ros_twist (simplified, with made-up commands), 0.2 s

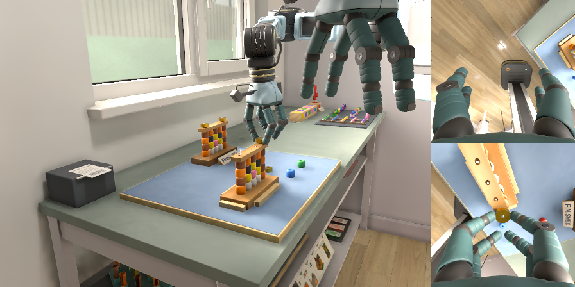R 391 -208 143, -8 -3 -100, 35 -94 0, 20, tips 19 -18 131, 19 18 131, -19 10 128, -19 -10 129. L 446 185 289, 0 0 -100, 0 -100 0, 112, tips 19 66 131, 19 -66 131, -19 -66 131, -19 66 131. Base. Camera 684 526 337, -21 -94 -26, -97 23 -4

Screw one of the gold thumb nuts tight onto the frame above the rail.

right_twist: {linear: {x: -0.001, y: 0.036, z: -0.001}, angular: {x: 0.00, y: 0.00, z: -2.04}}
right_gripper: {position: 0.005}
right_thumb: {thumb_x: 0.000, thumb_y: 0.000, thumb_z: 0.000}
right_index: {index_x: 0.000, index_y: 0.000, index_z: 0.000}
right_middle: {middle_x: 0.000, middle_y: 0.000, middle_z: 0.000}
right_ring: {ring_x: 0.000, ring_y: 0.000, ring_z: 0.000}
left_twist: {linear: {x: 0.000, y: 0.000, z: 0.000}, angular: {x: 0.00, y: 0.00, z: 0.00}}
left_gripper: {position: 0.112}
left_thumb: {thumb_x: 0.000, thumb_y: 0.000, thumb_z: 0.000}
left_index: {index_x: 0.000, index_y: 0.000, index_z: 0.000}
left_middle: {middle_x: 0.000, middle_y: 0.000, middle_z: 0.000}
left_ring: {ring_x: 0.000, ring_y: 0.000, ring_z: 0.000}
cmd_vel: {linear: {x: 0.000, y: 0.000}, angular: {z: 0.00}}
